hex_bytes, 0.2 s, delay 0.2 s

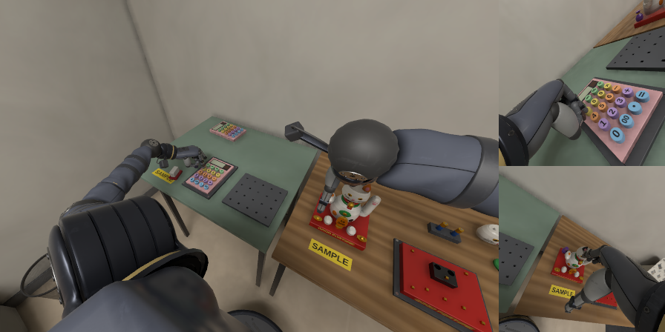R 195 331 259, 0 100 0, 67 0 74, 96, tips 15 -12 123, 21 106 124, 4 106 125, -13 107 122, -28 104 102. L -215 562 586, 34 94 9, -82 34 -47, 0, tips 21 -44 80, 17 -47 124, 6 -44 75, -10 -40 66, -22 -39 60. Base. Camera 602, 0 69 72, 100 0 0

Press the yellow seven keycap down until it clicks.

8008008008008008000008008008008008008008008008008008008008008008007DC76874D800800800FFF800800800800800800800800800800800800800800800800800800
